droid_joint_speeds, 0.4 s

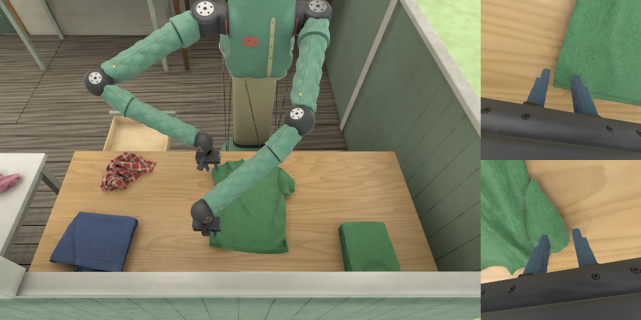R joints 72 59 -104 124 66 -65 73, 564 -240 872, 1 12 -99, -7 -99 -12, 35. L joints 80 -9 -110 47 92 -72 -127, 893 -235 870, 1 7 -100, 7 100 7, 33. Torso joints 814. Base. Camera 1387 -121 2116, -57 1 -82, 2 100 1

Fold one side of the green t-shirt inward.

[-0.05, -0.04, -0.01, -0.06, -0.05, 0.04, 0.00, 0.68, -0.06, -0.02, 0.00, -0.08, -0.03, 0.03, -0.05, 0.70, 0.000, 0.000, 0.000, 0.000]
